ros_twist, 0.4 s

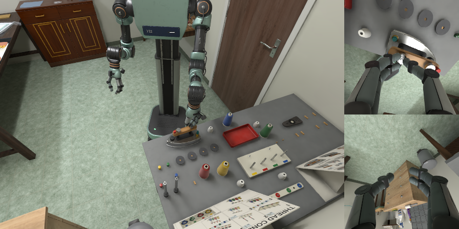R 389 -279 189, 39 -11 -91, 36 93 5, 32, tips 0 -25 145, 12 24 147, -12 24 147. L 572 232 148, 1 0 -100, 73 -69 1, 3, tips 0 11 146, 12 -9 147, -12 -10 146. Base. Camera 1189 199 942, -65 -8 -76, -12 99 0

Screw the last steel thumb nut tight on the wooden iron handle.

right_twist: {linear: {x: 0.000, y: 0.000, z: 0.000}, angular: {x: 0.00, y: 0.00, z: 0.00}}
right_gripper: {position: 0.032}
right_thumb: {thumb_x: 0.000, thumb_y: 0.000, thumb_z: 0.000}
right_index: {index_x: 0.000, index_y: 0.000, index_z: 0.000}
right_middle: {middle_x: 0.000, middle_y: 0.000, middle_z: 0.000}
left_twist: {linear: {x: 0.001, y: 0.000, z: -0.001}, angular: {x: 0.03, y: 0.00, z: -2.07}}
left_gripper: {position: 0.004}
left_thumb: {thumb_x: 0.000, thumb_y: 0.000, thumb_z: 0.000}
left_index: {index_x: 0.000, index_y: 0.000, index_z: 0.000}
left_middle: {middle_x: 0.000, middle_y: 0.000, middle_z: 0.000}
cmd_vel: {linear: {x: 0.000, y: 0.000}, angular: {z: 0.000}}
